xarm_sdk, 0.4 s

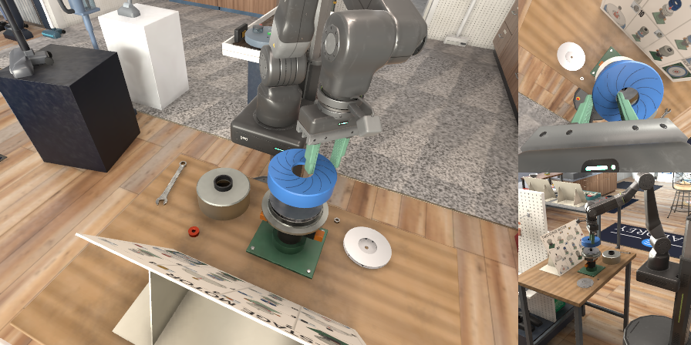R 450 237 244, 0 -1 -100, 71 -70 0, 44. Base. Camera 884 291 614, -67 -28 -69, -42 91 4
arm.set_servo_cartesian([449.6, 237.0, 244.2, 179.9, 0.3, 45.5])
arm.set_gripper_position(339)
base.move(0.0, 0.0, 0.0)

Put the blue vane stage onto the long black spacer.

arm.set_servo_cartesian([449.7, 236.9, 237.5, 179.9, 0.1, 45.5])
arm.set_gripper_position(263)
base.move(0.0, 0.2, 0.0)
